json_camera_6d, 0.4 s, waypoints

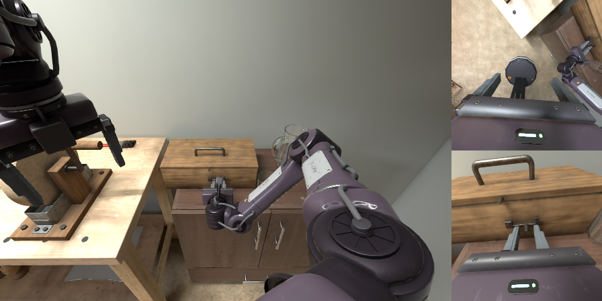R -29 139 799, 0 -30 95, 100 0 0, 30. L -236 42 315, 0 79 61, 70 -43 56, 110. Camera 667, 0 -79 -61
{"right": {"position": [-0.029, 0.139, 0.799], "rotation": [0.001, -0.952, -0.305, 1.000, 0.000, 0.002], "gripper": 0.030}, "left": {"position": [-0.236, 0.042, 0.315], "rotation": [-0.712, -0.431, 0.555, 0.702, -0.435, 0.564], "gripper": 0.110}}

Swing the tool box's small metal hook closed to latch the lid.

{"right": {"position": [-0.029, 0.139, 0.799], "rotation": [0.000, -0.952, -0.305, 1.000, 0.000, 0.002], "gripper": 0.010}, "left": {"position": [-0.236, 0.042, 0.316], "rotation": [-0.712, -0.431, 0.554, 0.702, -0.436, 0.563], "gripper": 0.110}}
